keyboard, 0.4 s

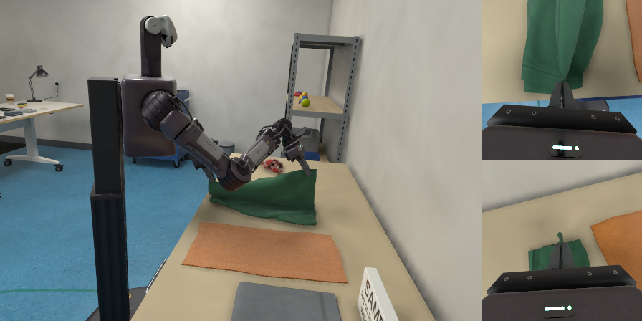R 300 420 1263, 57 80 -18, -30 0 -95, 3. L -96 527 1398, 48 87 -13, -26 0 -97, 4. Base. Camera 1417, 2 29 96, 100 -6 0

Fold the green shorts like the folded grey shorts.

R> a1 r1 x3 L> a2 r1 z2 B 1 0 0.0
